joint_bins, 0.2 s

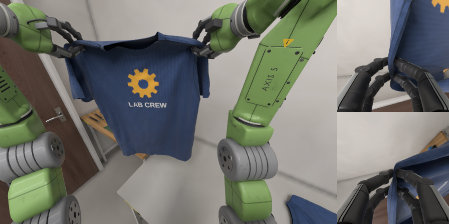R joints -4 51 83 48 141 141 -48, 561 -97 802, 89 33 -31, -32 0 -95, 0, tips 18 -3 147, 18 10 147, -18 5 147, -18 -6 145. L joints 30 61 60 65 101 -147 67, 559 298 800, 94 -17 -31, -32 -1 -95, 0, tips 19 6 148, 18 -9 148, -18 -9 149, -18 6 147. Torso joints 752. Base. Head 0 32. Camera 124 3 821, 85 0 -53, 0 -100 0

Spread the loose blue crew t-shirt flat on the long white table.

127 128 127 128 128 127 128 0 128 128 128 128 128 128 128 128 128 128 128 128 128 128 127 128 127 129 127 0 128 128 128 128 128 128 128 128 128 128 128 128 128 127 124 149 128 128
